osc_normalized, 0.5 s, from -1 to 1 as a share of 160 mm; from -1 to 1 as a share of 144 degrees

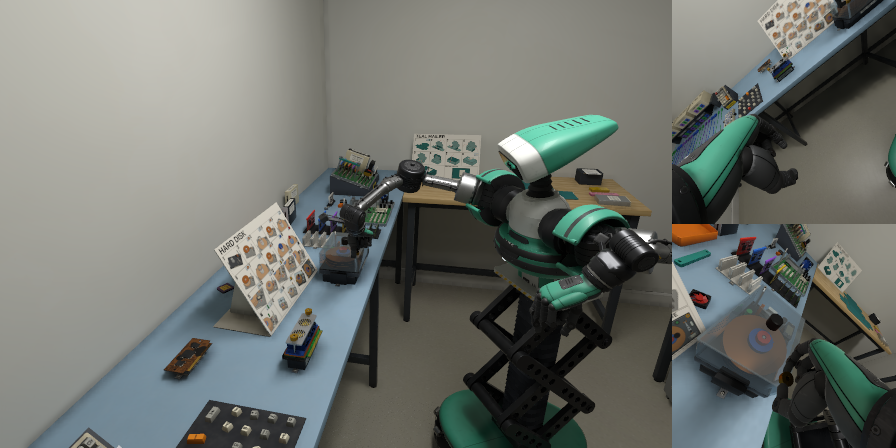R 532 -279 107, -1 -1 -100, -52 -85 1, 8, tips 17 31 106, 19 62 107, 6 45 63, -11 43 56, -22 42 51. L 331 403 224, -1 0 -100, -87 50 1, 21, tips 15 -22 125, 15 -72 126, 7 -43 74, -10 -40 66, -21 -39 60. Base. Camera 955 1002 762, -25 -90 -37, -96 27 -2

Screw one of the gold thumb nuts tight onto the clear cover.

[-0.001, 0.005, -0.001, 0.000, -0.003, 0.000, 0.86, 0.000, -0.014, 0.008, -0.006, 0.024, 0.011, 0.000, -0.006, -0.004, 0.000, 0.000, 0.000, 0.000, 0.000, 0.000, 0.000, 0.000, 0.000, 0.000, 0.000, 0.000, 0.57, 0.000, 0.000, 0.000, 0.000, 0.000, 0.000, 0.000, 0.000, 0.000, 0.000, 0.000, 0.000, 0.000, 0.000, 0.000, 0.000, 0.000, 0.000]
